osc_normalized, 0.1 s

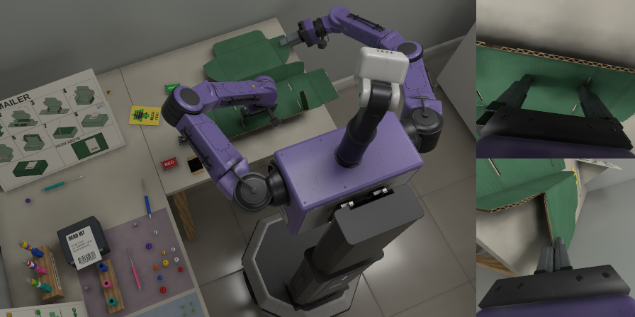R 657 -135 867, 16 89 -43, 16 40 90, 7. L 447 57 817, 17 0 -99, 0 100 0, 94. Base. Camera -304 433 2321, 37 -15 -91, -37 -93 0

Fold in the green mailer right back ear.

[0.000, 0.000, 0.000, 0.000, 0.000, 0.000, 1.00, 0.000, 0.000, 0.000, 0.000, 0.000, 0.000, -1.00, 0.000, 0.000, 0.000]
